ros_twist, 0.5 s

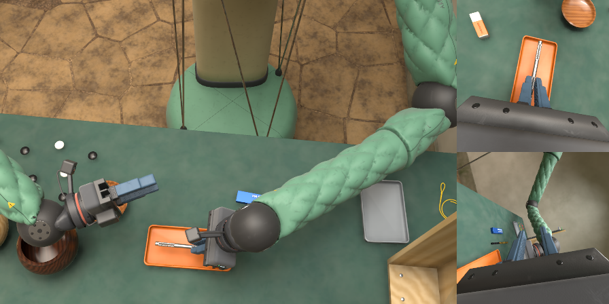R 644 -202 975, -34 94 3, 7 0 100, 30. L 730 -116 831, -6 -52 -85, -99 12 0, 7. Camera 987 -82 1840, -43 3 -90, 3 100 2

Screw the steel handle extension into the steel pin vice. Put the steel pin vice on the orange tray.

right_twist: {linear: {x: -0.001, y: 0.001, z: 0.001}, angular: {x: 0.00, y: 0.00, z: 0.00}}
right_gripper: {position: 0.030}
left_twist: {linear: {x: -0.002, y: 0.000, z: -0.022}, angular: {x: 0.00, y: 0.00, z: 0.00}}
left_gripper: {position: 0.000}
